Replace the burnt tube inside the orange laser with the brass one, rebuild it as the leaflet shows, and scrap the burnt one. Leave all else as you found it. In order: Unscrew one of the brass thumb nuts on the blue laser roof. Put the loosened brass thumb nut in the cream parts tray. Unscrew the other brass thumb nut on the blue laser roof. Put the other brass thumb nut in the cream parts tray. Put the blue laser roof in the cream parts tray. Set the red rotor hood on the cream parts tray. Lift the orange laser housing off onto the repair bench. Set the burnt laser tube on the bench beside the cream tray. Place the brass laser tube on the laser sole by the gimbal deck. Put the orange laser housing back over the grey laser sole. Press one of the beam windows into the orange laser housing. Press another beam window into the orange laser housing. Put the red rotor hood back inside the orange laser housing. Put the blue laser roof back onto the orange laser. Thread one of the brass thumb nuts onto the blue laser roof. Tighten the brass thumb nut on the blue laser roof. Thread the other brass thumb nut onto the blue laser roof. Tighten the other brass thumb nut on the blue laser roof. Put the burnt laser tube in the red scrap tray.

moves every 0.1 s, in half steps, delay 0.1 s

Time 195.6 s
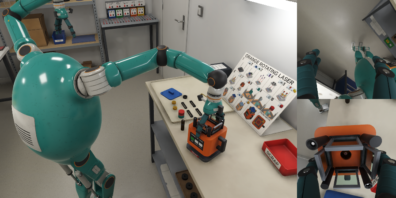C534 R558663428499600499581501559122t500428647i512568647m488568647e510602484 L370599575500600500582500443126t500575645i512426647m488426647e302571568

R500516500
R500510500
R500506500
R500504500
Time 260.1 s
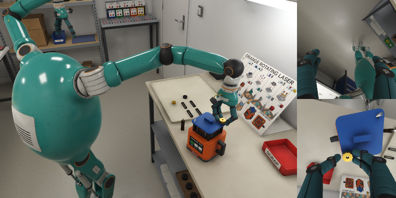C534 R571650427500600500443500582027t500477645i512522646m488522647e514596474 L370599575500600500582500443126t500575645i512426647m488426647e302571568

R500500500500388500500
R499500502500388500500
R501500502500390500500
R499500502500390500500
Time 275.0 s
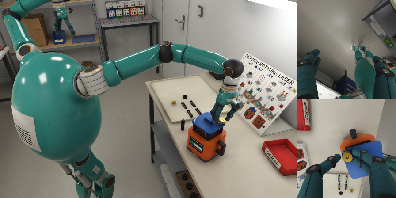C534 R571651427500600500410500456027t500477645i512522646m488522646e514593474 L370599575500600500582500443126t500575645i512426647m488426647e302571568

R498500499499392502500
R500500500500392500500
R500500500500392500500t500503500i500496500m500496500
R498500501500392500500t500504500m500495500
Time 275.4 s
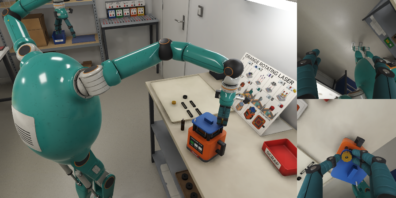C534 R571651427500600500469500405027t500477645i512522646m488522646e513590474 L370599575500600500582500443126t500575645i512426647m488426647e302571568

R498500501500400500500i500496500
R500500500500436500500t500504500i500496500m500496500
Rt500501500i500499500m500499500
Rt500505498i500496499m500496499
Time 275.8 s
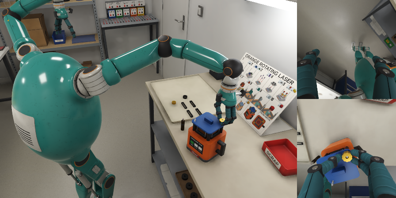C534 R571651427500600500535500406020t500480645i512518647m488518647e512586473 L370599575500600500582500443126t500575645i512426647m488426647e302571568

Rt500509496i500494497m500494497
Rt500510496m500493497
Rt500511497i500493498m500492498
R500498500500506500500t500512496i500492498m500491497
R500498500500540500500t500516494i500490497m500488496
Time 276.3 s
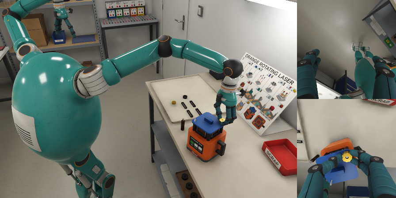C534 R571651428500600500535500407017t500482645i512516646m488516646e512587473 L370599575500600500582500443126t500575645i512426647m488426647e302571568

R501500498500578500500i500489496
R502500499500598500500t500516493i500489496m500487495
R502500499500600500500i500489496
R501500498500600500500
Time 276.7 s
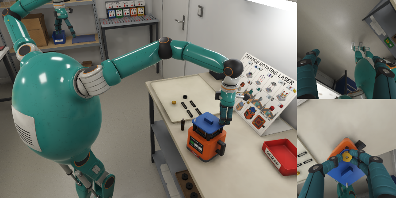C534 R571651427500600500480500402016t500483645i512515646m488516646e513589474 L370599575500600500582500443126t500575645i512426647m488426647e302571568

R501500498500600500500
R501500498500600500500
R501498498500600500500
R501498498500600500500
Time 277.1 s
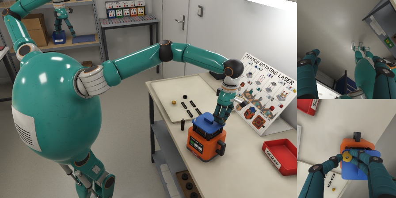C534 R571651427500600500419500441016t500483645i512515646m488516646e513592474 L370599575500600500582500443126t500575645i512426647m488426647e302571568

R501500498499600498500
R501500498499600498500
R501498498500600500500
R501500498500600500500
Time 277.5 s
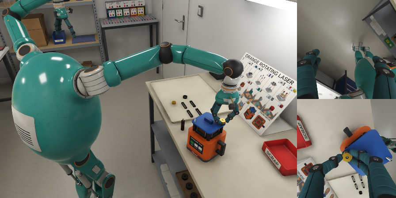C534 R571651427500600500401500511016t500483645i512515646m488516646e514595475 L370599575500600500582500443126t500575645i512426647m488426647e302571568

R501500498500600500500
R499498498501600498500
R499500498501598498500
R501500498500582500500
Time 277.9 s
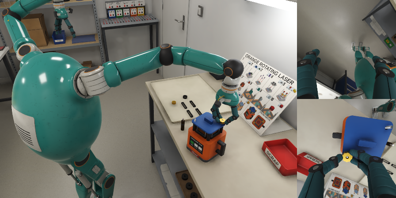C534 R571651427500600500434500575016t500483645i512515646m488516646e514597475 L370599575500600500582500443126t500575645i512426647m488426647e302571568

R501498498500564500500
R501498498500556500500
R501500498500554500500
R501498498500554500500
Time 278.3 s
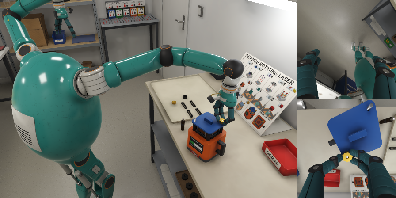C534 R571651427500600500477500597016t500483645i512515646m488516646e514598475 L370599575500600500582500443126t500575645i512426647m488426647e302571568

R501498498500554500500
R501500498498554499500
R501498498499554498500
R501498498501554498500
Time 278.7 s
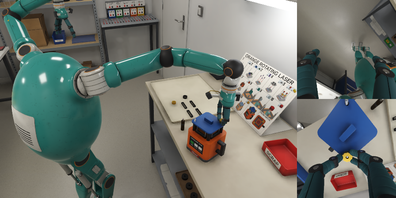C534 R571651427500600500517500599016t500483645i512515646m488516646e515599475 L370599575500600500582500443126t500575645i512426647m488426647e302571568

R501500498500554500500
R501498498500554500500
R501498498500554500500
R501498498500554500500
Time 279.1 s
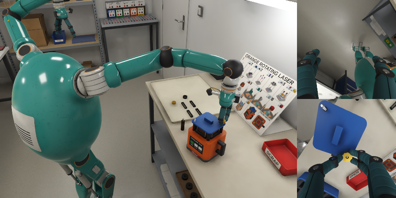C534 R570651427500600501554499584016t500483645i512515646m488516646e515599475 L370599575500600500582500443126t500575645i512426647m488426647e302571568

R501498498498554499500
R500498500498554499500
R500498500500556500500
R501498498501556498500
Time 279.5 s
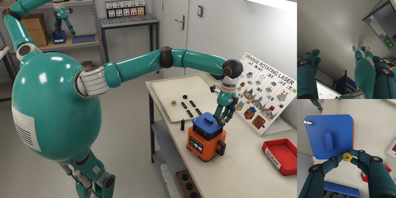C534 R570651427500600500583500556016t500483645i512515646m488516646e514600475 L370599575500600500582500443126t500575645i512426647m488426647e302571568

R501498498501552498500
R500500500500496500500
hold
hold
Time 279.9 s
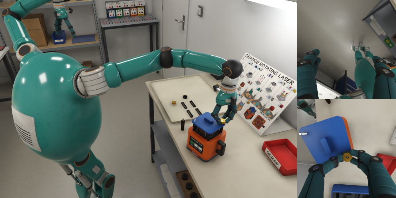C534 R570651427500600500590500543015t500483645i512515646m488516646e514600475 L370599575500600500582500443126t500575645i512426647m488426647e302571568

hold
hold
Rt500514495i500490497m500489497
Rt500506498i500496499m500495499
Rt500499500i500501500m500501500
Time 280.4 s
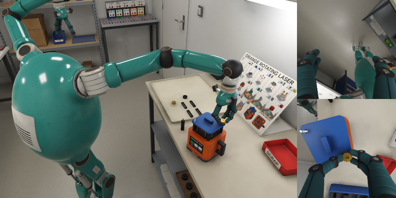C534 R570651427500600500590500544016t500482645i512516646m488516647e514600475 L370599575500600500582500443126t500575645i512426647m488426647e302571568

Rt500498500i500502500m500502500
Rt500497500i500503500m500503500
Rt500496500i500504500m500504500
hold
Rt500498500i500503500m500503500
Rt500499500i500502500m500502500
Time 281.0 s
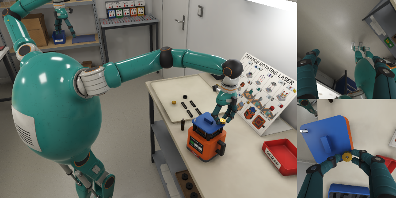C534 R570651427500600500590500544026t500477645i512521646m488521647e514600475 L370599575500600500582500443126t500575645i512426647m488426647e302571568

Rt500499500i500502500m500502500
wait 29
R500484500
R500470500500498500500t500497500i500502500m500502500
R496464505500494500500
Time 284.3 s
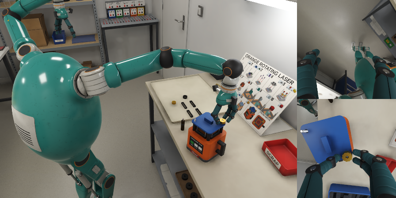C534 R570650427500600500590500544029t500476645i512523647m488523647e514600475 L370599575500600500582500443126t500575645i512426647m488426647e302571568

R494468515500490500500i500502500m500502500
R483478537500478500500t500499500
R475488557500464500500
R466496580499452502500
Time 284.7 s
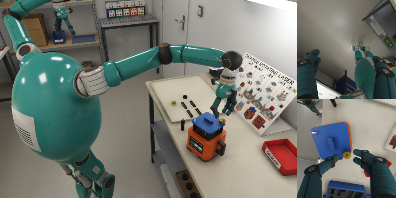C534 R569643431500600501585499552034t500474645i512524647m488525647e512596478 L370599574500600500582500443126t500575645i512426647m488426647e302571568

R459498592499442502500
R458500596499438502500
R458500596500438500500
R458510596502438501500
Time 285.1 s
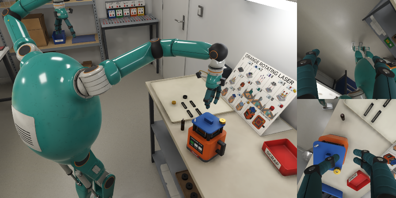C534 R560643449500600500557500582034t500474645i512525647m488525647e502595494 L370599575500600500582500443126t500575645i512426647m488426647e302571568

R458522594501438502500
R459536590499438502500
R462546587499440502500
R463552585500440500500
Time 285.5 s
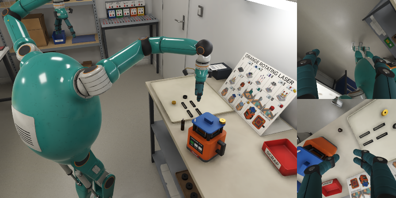C534 R551647469500600500515500599034t500474645i512525647m488525647e488598507 L370599575500600500582500443126t500575645i512426647m488426647e302571568

R463554583500440500500
R463556583500440500500
R463556583499440502500
R463554583499440502500
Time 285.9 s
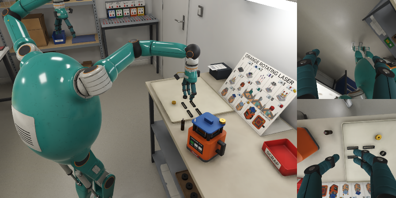C534 R543659488500600500470500595034t500474645i512525647m488525647e475605516 L370599575500600500582500443126t500575645i512426647m488426647e302571568

R463554583502442501500
R463554583502442501500
R464554581500442500500
R468550574500446500500
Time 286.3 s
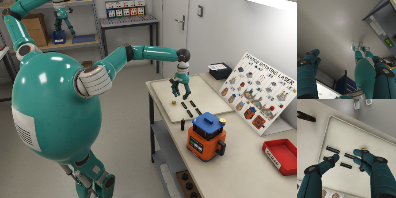C534 R535671505500600500432500573034t500474645i512525647m488525647e463611520 L370599575500600500582500443126t500575645i512426647m488426647e302571568

R473542563502454501500
R481530544502468501500
R486518527500480500500
R494508513500490500500
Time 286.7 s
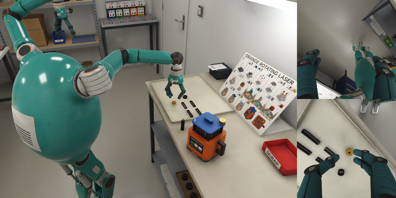C534 R529680519499600500411499546034t500474645i512525647m488525647e456617522 L370599575500600500582500443126t500575645i512426647m488426647e302571568

hold
hold
R500500500
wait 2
R500500500
hold
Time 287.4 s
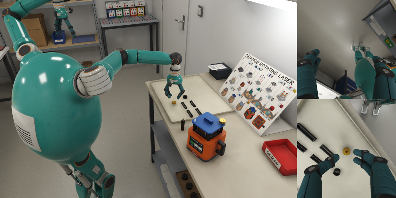C534 R529681521499600500409499542034t500474645i512525647m488525647e455617522 L370599575500600500582500443126t500575645i512426647m488426647e302571568

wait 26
R501514502501500498500
R503528503
R503536503
R503536503
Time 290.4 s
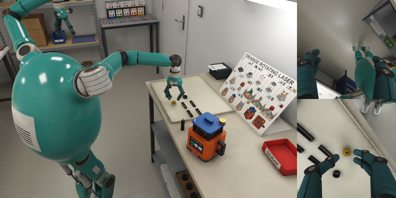C534 R529685521500600500409500542034t500474645i512525647m488525647e455619521 L370599575500600500582500443126t500575645i512426647m488426647e302571568

R502532501
R500524500
R500514500
hold
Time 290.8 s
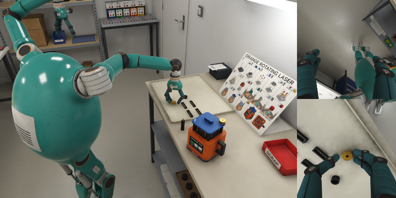C534 R529691521500600500409500542034t500474645i512525647m488525647e456622521 L370599575500600500582500443126t500575645i512426647m488426647e302571568

hold
Rt500504500i500496500m500496500
Rt500512500i500489500m500489500
Rt500503499i500498499m500497499
Rt500502500i500498500m500497500
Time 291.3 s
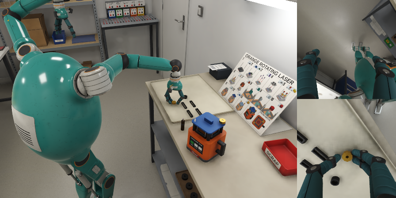C534 R529691521500600500409500542023t500480645i512519647m488519647e456623521 L370599575500600500582500443126t500575645i512426647m488426647e302571568

Rt500501500i500499500m500499500
Rt500506499i500495499m500495499
Rt500510497i500492498m500492498
Rt500499500i500499500m500498500
Rt500503499i500497499m500498499
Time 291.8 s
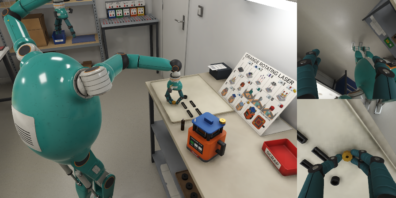C534 R529691521500600500409500542018t500482645i512518646m488517646e456623521 L370599575500600500582500443126t500575645i512426647m488426647e302571568

Rt500507498i500494498m500496499
Rt500511496i500492497m500493497
Rt500508497i500493498m500495498
Ri500492498
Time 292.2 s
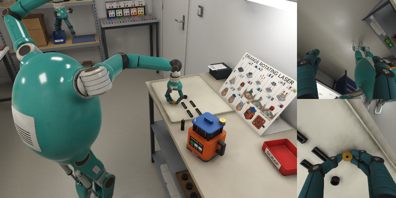C534 R529691521500600500409500542017t500482645i512518646m488516646e456623521 L370599575500600500582500443126t500575645i512426647m488426647e302571568

Rm500495499
hold
hold
hold
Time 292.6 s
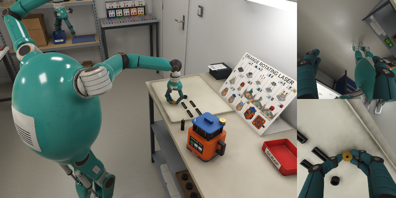C534 R529691521500600500409500542017t500483645i512518647m488516646e456623521 L370599575500600500582500443126t500575645i512426647m488426647e302571568

hold
hold
R500484500500498500500
R501468498500494500500
R502454486500482500500
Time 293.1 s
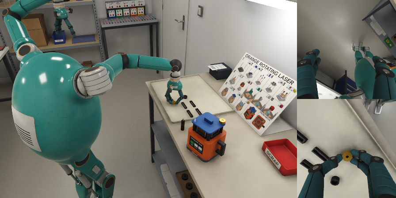C534 R529690521500600500409500542017t500483645i512518647m488516646e456622521 L370599575500600500582500443126t500575645i512426647m488426647e302571568

R501450467500470500500e503472503
R507446442500456500500e508470502
R508446421498446501500
R511446412498440501500
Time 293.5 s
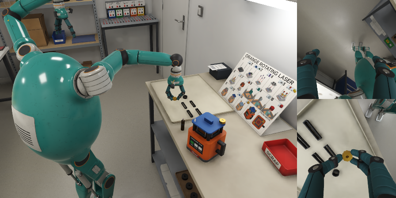C534 R530679514501600501402500522017t500483645i512518647m488516646e456617521 L370599575500600500582500443126t500575645i512426647m488426647e302571568

R510446409499436502500t500509497i500491497m500494498
R510446409499436502500
R510446409499436502500
R510446409500436500500
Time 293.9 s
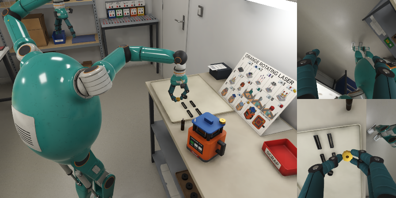C534 R532668495500600500403500476017t500483645i512518647m488515646e463611520 L370599575500600500582500443126t500575645i512426647m488426647e302571568

R510446407498436499500
R510446407498434501500
R510446409499434502500
R510446409500436500500e555448468
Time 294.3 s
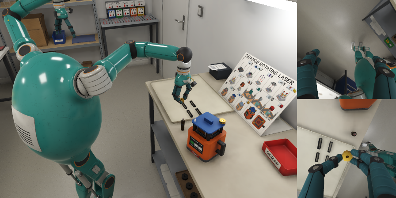C534 R535656475500600500424500434017t500483645i512518647m488515646e473605517 L370599575500600500582500443126t500575645i512426647m488426647e302571568

R510448407500436500500
R511456405498436501500
R512468401498436501500
R512480401500436500500
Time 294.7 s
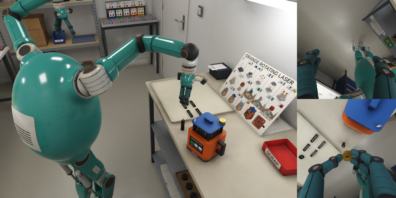C534 R537645455500600500463500407017t500483645i512518647m488515646e486594508 L370599575500600500582500443126t500575645i512426647m488426647e302571568

R511488405500440500500
R509496426500452500500
R505504445498466499500
R505512470498480499500
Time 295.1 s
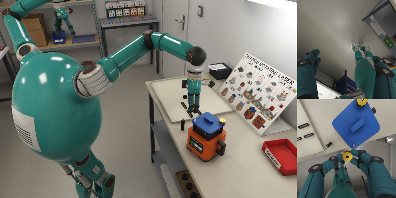C534 R539642436500600501504501400017t500483645i512518647m488515646e497587497 L370599574500600500582500443126t500575645i512426647m488426647e302571568

R501516488
R501510498
hold
R500500500
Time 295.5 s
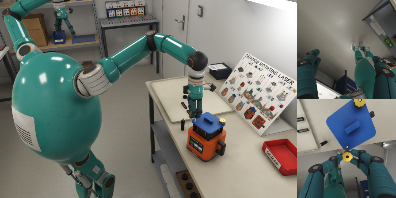C534 R539645432500600500513500401017t500483645i512518647m488515646e499587494 L370599575500600500582500443126t500575645i512426647m488426647e302571568

hold
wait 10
Ri500490496
hold
hold
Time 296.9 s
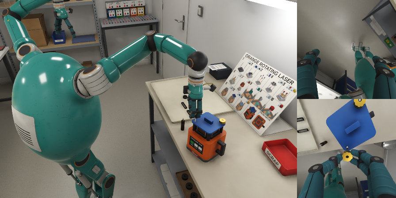C534 R540645432500600500513500401017t500483645i512518646m488515646e499587494 L370599575500600500582500443126t500575645i512426647m488426647e302571568

hold
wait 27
R502502499
R506504500
R508506500
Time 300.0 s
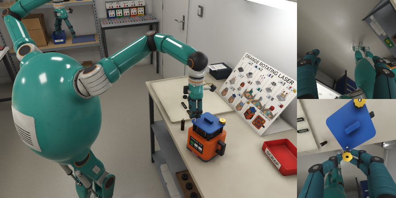C534 R540645432500600500513500401017t500482645i512517646m488515646e499587494 L370599575500600500582500443126t500575645i512426647m488426647e302571568

R508508500
R508508500
R508508500
R506508500
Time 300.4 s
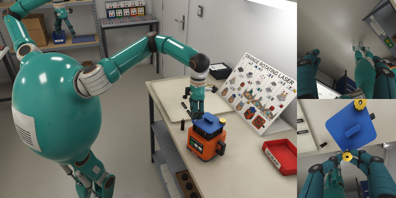C534 R542647432500600500513500401017t500482645i512517646m488515646e500588494 L370599575500600500582500443126t500575645i512426647m488426647e302571568

R504510499
R502512501
R500512500
R500510500
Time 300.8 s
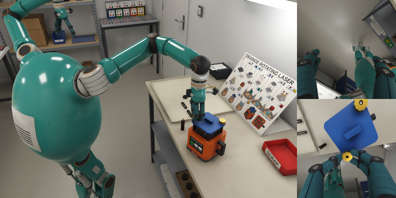C534 R542649432500600500513500401017t500482645i512517646m488515646e501590493 L370599575500600500582500443126t500575645i512426647m488426647e302571568

R500508500
hold
R500502500
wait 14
R502502501500508500500
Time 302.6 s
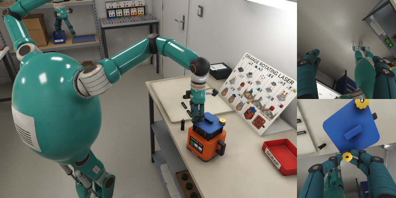C534 R542650432500600500513500401017t500482645i512517646m488515646e501591494 L370599575500600500582500443126t500575645i512426647m488426647e302571568

R502502499500544500500
R502502499500584500500
R502502499500606500500
R502502499500610500500
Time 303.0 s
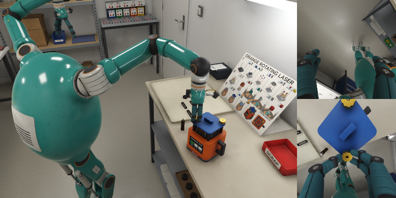C534 R542650432500600500481500402017t500482645i512517646m488515646e502592493 L370599575500600500582500443126t500575645i512426647m488426647e302571568

R503502497501612498500
R501502496498610499500
R501500496498610499500t500510497i500492498
R501502496500610500500
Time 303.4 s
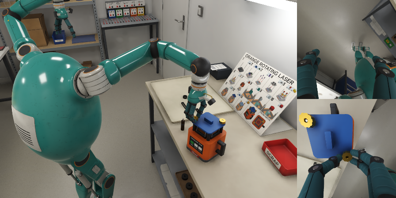C534 R543650432500600500416500446017t500482645i512517646m488515646e502596494 L370599575500600500582500443126t500575645i512426647m488426647e302571568

R499502496500610500500
R499502496500610500500
R499502496498610499500
R497502495500610500500
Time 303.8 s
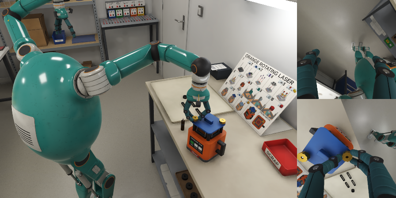C534 R543650432500600500403500523017t500482645i512517646m488515646e503600493 L370599575500600500582500443126t500575645i512426647m488426647e302571568

R497502495500612500500
R497502495500612500500
R497502497500610500500
R495502496500610500500
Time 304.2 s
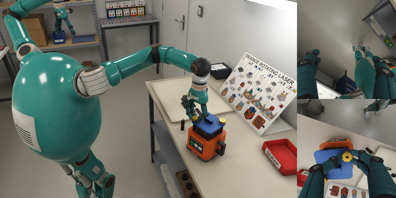C534 R543650431501600500451500587017t500482645i512517646m488515646e504603493 L370599575500600500582500443126t500575645i512426647m488426647e302571568

R494502498500610500500e498486501
R496502499500610500500e495480503
R496500499500610500500
R496502501499610502500
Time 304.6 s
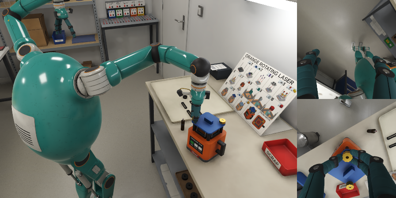C534 R543650431501600500529499596016t500483645i512517646m488516646e504601493 L370599575500600500582500443126t500575645i512426647m488426647e302571568

R498502501500610500500
R498500501500610500500
R498502501500610500500e499502502
R499502502500608500500e495480503
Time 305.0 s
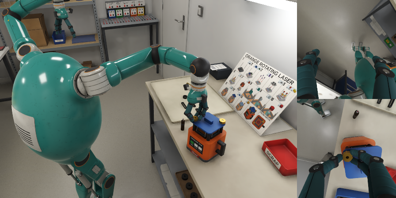C534 R542650431500600500589499545016t500483645i512517646m488516646e504604493 L370599575500600500582500443126t500575645i512426647m488426647e302571568

R499502502500608500500
R499502502500610500500
R499502502500610500500
R500502500500602500500t500507497i500494498m500495498
